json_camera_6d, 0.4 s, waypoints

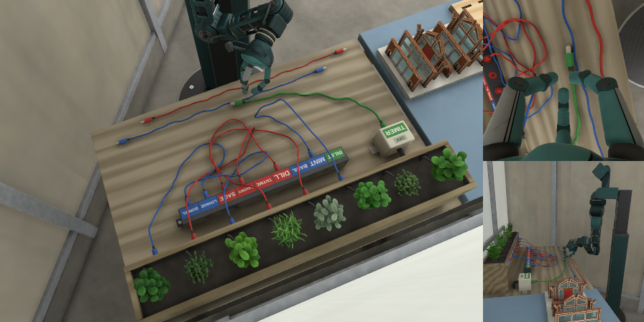R 22 -234 1156, -25 75 62, 46 -47 75, 21, tips 0 -19 152, 16 9 153, -16 9 153. Base. Camera 1057, -4 -36 -93
{"arm": {"position": [0.022, -0.234, 1.156], "rotation": [-0.851, -0.472, 0.231, 0.463, -0.467, 0.753], "gripper": 0.021, "thumb": [0.000, -0.019, 0.152], "index": [0.016, 0.009, 0.153], "middle": [-0.016, 0.009, 0.153]}, "base": [0.000, 0.000, 0.000]}

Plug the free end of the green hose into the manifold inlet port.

{"arm": {"position": [0.015, -0.224, 1.161], "rotation": [-0.837, -0.495, 0.231, 0.479, -0.461, 0.747], "gripper": 0.030, "thumb": [0.000, -0.025, 0.152], "index": [0.021, 0.012, 0.153], "middle": [-0.022, 0.012, 0.153]}, "base": [0.000, 0.000, 0.000]}
